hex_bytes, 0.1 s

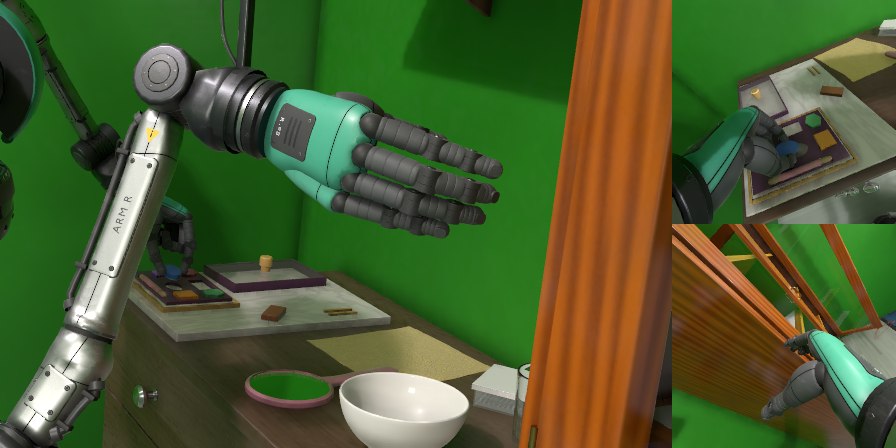R 100 122 789, 96 18 21, 21 3 -98, 96, tips 15 -12 123, 21 106 124, 4 106 125, -13 107 122, -28 104 102. L -215 477 1685, 18 93 -33, -87 0 -49, 11, tips 15 -29 125, 15 -66 126, 6 -44 67, -10 -41 60, -21 -41 54. Base. Camera 1312, 2 22 97, 100 -10 0

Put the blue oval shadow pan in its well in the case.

80080080080080080000080080080080080080080080080080080080080080080080A80B837800800800FFF800800800800800800800800800800800800800800800800800800
